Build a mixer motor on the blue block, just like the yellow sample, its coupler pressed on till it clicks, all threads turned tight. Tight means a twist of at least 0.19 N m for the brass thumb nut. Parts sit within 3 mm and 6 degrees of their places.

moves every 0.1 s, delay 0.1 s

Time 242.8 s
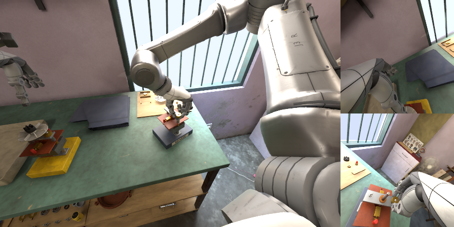C541 R507586350502600500597498523015t516535634i526566635m507566635r489543565e557500347 L388556342500600500546500411104t509510633i525388635m506387635r489387631e357545251 E473541

R500499501500546500500t502518494r500501497
R501499501500529500500t501517494m499491496r500501498
R501499501500511500500t501517494i498490497
Rt501517494r500502499
Rt501517495
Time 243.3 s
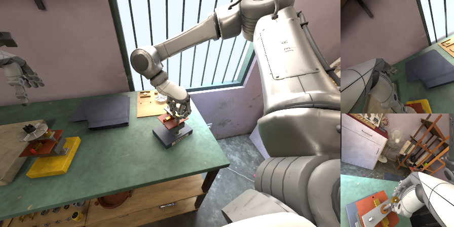C541 R507586350502600499592497462014t516535634i526566635m506566635r489545561e557504349 L388555341500600500546500411104t509510633i525388635m506387635r489387631e357545251 E473541

Rt501513497i498492498m500494498
Rt500504499i499497499m500498499r500499500
R501499500500498501500t500500499i500501500m500501500r500499501
R501499500500492501500t500500499
R500499500500484500500t500500499i500501500m500501500
R500499499501470500500t500499500i500501500e492492497
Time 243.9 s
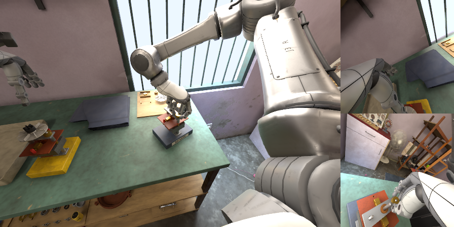C541 R507586350502600499596498473018t516533634i526568636m506568636r489546561e557503348 L388555341500600500546500411104t509510633i525388635m506387635r489387631e357545251 E473541

R500499498501457500500t500497500i500503499m500502499
R501498498500452500500m500503499
R501499498500451500500i500502500e507490493
R501499499501451500500m500501500r500499503
R501499498501451500500r500499506
